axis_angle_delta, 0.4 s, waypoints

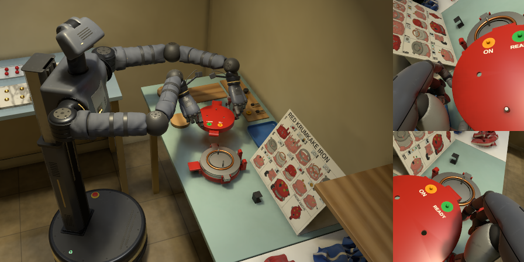R 526 105 147, 29 16 -94, 50 -87 0, 36, tips 8 13 124, 12 85 125, 6 44 67, -10 41 60, -21 41 54. L 666 191 136, -8 -5 -100, -53 85 0, 36, tips 14 -11 112, 15 -82 113, 7 -43 74, -10 -40 66, -21 -39 59. Base. Camera 670 -1268 1295, -8 75 -66, 99 14 4

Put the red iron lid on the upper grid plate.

right position: 0.6 0.3 0.2; rotation: 0.16 -0.45 0.88 1.5; gripper: 2.1; thumb: 0.8 1.0 0.0; index: 0.4 -1.5 0.0; middle: 0.0 0.0 -0.1; ring: 0.0 0.0 0.0; little: 0.0 0.0 -0.1
left position: -0.6 -0.9 0.1; rotation: -0.46 0.76 -0.45 0.6; gripper: 2.2; thumb: 0.6 -0.6 -0.1; index: 0.4 0.6 -0.1; middle: 0.0 0.0 -0.1; ring: 0.0 0.0 0.0; little: 0.0 0.0 0.0
base: 7.6 -0.1 -1.6
